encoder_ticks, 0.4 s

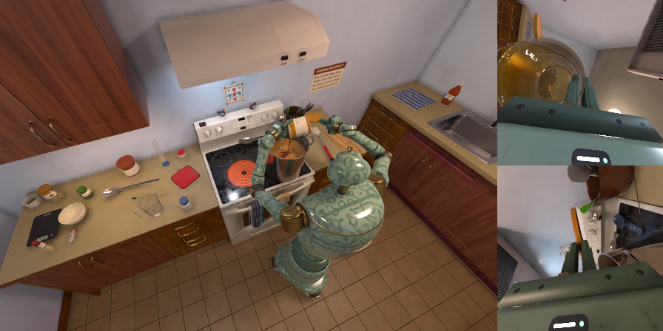R joints 64 60 -36 121 62 -72 -28, 579 -277 360, 95 19 -26, -26 -5 -97, 8. L joints 65 13 -28 92 -98 48 55, 564 -22 449, 29 -93 24, 9 27 96, 7. Torso joints 374. Base. Camera -231 542 1234, 58 -20 -79, -37 -93 -3
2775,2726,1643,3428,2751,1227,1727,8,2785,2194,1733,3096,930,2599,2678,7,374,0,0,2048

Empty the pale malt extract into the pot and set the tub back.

2775,2726,1644,3429,2751,1226,1728,0,2750,2181,1765,3111,952,2572,2689,0,374,0,0,2048
